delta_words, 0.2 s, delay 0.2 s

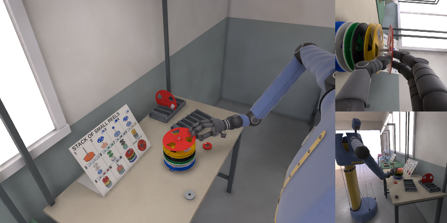R 101 864 997, -95 1 -33, -1 -100 0, 0, tips 0 -9 176, 15 10 177, -15 9 178. Base. Camera 1040, -3 58 81, 100 4 0

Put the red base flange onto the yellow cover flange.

R down 2 tipaway 0t500499500i500499500m500499500 B500500500
